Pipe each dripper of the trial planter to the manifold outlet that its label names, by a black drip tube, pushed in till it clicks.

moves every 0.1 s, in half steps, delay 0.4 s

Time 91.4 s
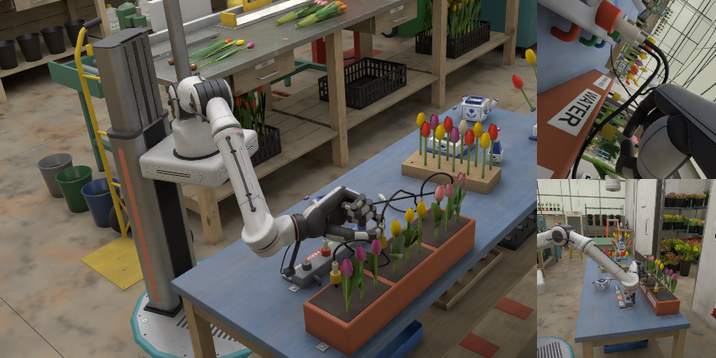C528 R547707568593510464536492593000t523553654i526578657m509564589r486561580l469559572e448643643

R497522495
R497524495
R496526493
R499528494
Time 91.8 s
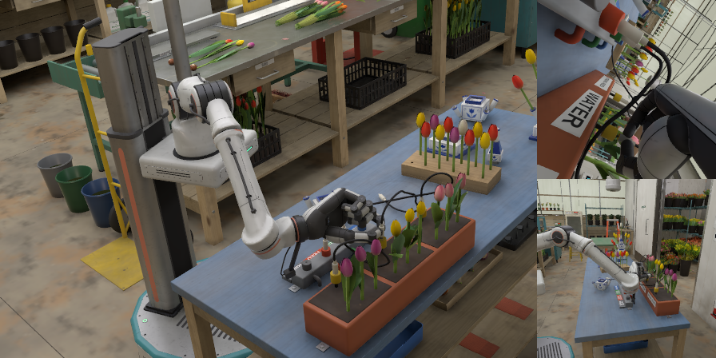C528 R547709568593510465536492593000t522554654i526578657m509564589r486561580l469559572e448644643

R499528494
hold
R501512497
R502506499
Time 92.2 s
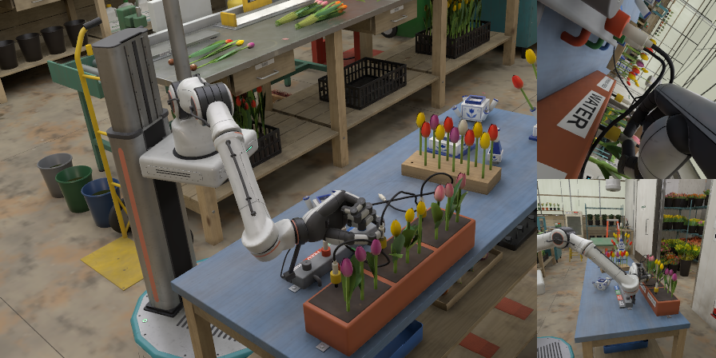C528 R547710568593510465536493593000t520555654i526579657m509564589r486561580l469559572e448646642

R502506499
hold
hold
R498500501
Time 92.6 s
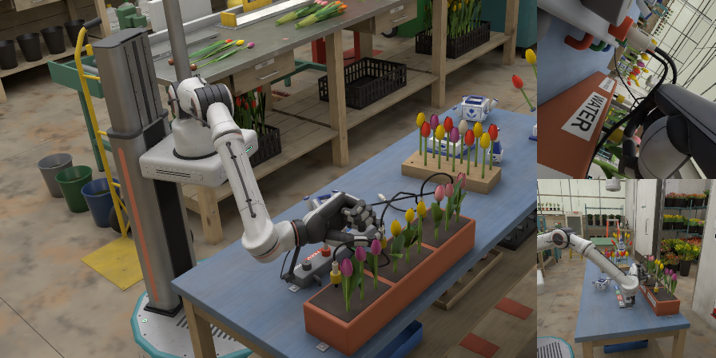C528 R547711568593510464536492593000t519555654i526579657m509564589r486561580l469559572e448647642

R497494502
hold
R498494501
hold
hold
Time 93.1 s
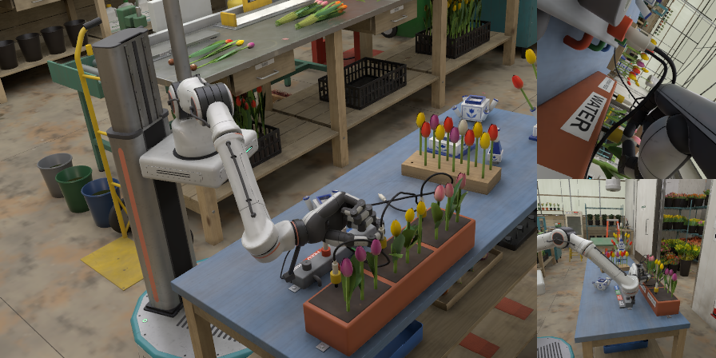C528 R547711568593510464537492593000t520554654i526579657m509564589r486561580l469559572e448646642

Rt504514493i503484492
Rt499500500i500499500
Rt499499500i499501500
Rt499499499i498501499
Rt500498499i499501499
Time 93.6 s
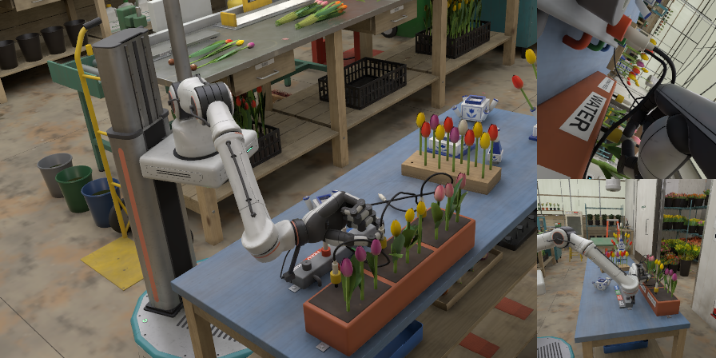C528 R547711568593510464536492593000t521554654i526579657m509564589r486561580l469559572e448645642

Rt500497500i499502500
R499498503t502492500i499509499m500498506r500497504l501498504
Rt503493501i499511499m500497510r500496505l500498504
Ri499506499m500497511r500498509l501497508
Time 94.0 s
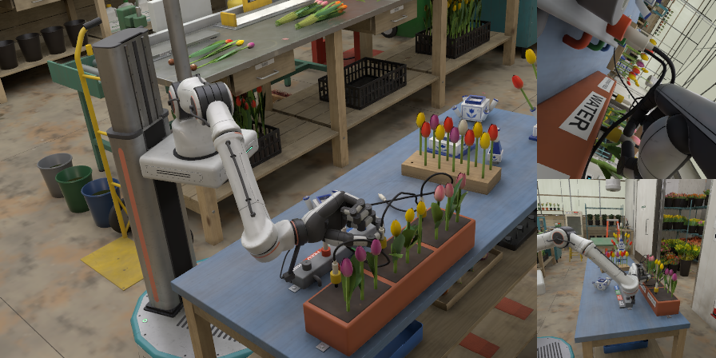C528 R547710568593510464536492593000t520552654i526581658m509564589r486561580l469559572e448645642

Rm499500509r500500506l500499505
Rt501499500i500498500m499501506r500500503l500500504
Rt501500500r500500503l501500502
R492496507m500500502l501500502
